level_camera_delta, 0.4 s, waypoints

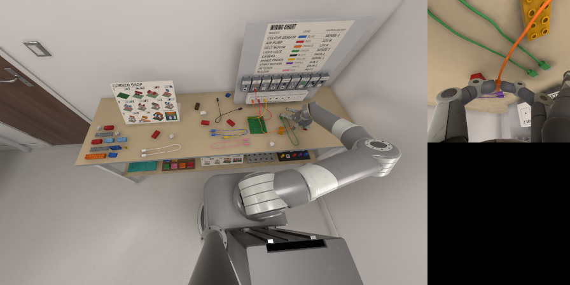R 623 864 623, 29 90 33, -66 -6 75, 7, tips 0 -17 157, 30 126 155, 0 13 160, -30 126 155. Base. Head -4 62. Camera 925, 0 88 47, 100 0 0

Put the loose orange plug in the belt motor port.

R455421525501488502493t500507496i500500500m500489494r500500500 B500500500 E501500
